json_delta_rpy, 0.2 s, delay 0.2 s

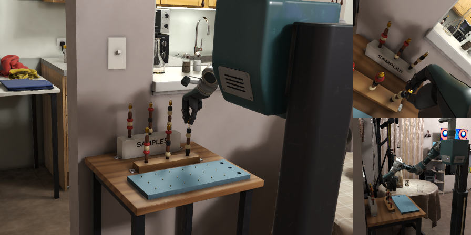R 606 -154 164, 5 0 -100, 100 1 5, 4, tips 15 37 124, 24 55 126, 6 56 125, -10 41 59, -22 40 54. Base. Camera -636 640 574, 83 -49 -26, -50 -86 5

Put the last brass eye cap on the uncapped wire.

{"arm": {"position": {"x": -0.1, "y": 0.0, "z": -3.9}, "grip": 0.00}}
